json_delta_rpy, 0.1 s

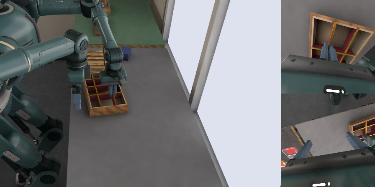R 312 -275 249, 0 0 -100, 0 100 0, 110. L 454 -42 55, 0 2 -100, -99 -14 -1, 4. Base. Camera 351 -1081 918, 17 76 -63, 99 -14 10

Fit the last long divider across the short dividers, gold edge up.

{"left": {"position": {"x": 0.0, "y": 0.6, "z": -5.2}, "grip": 0.00}}
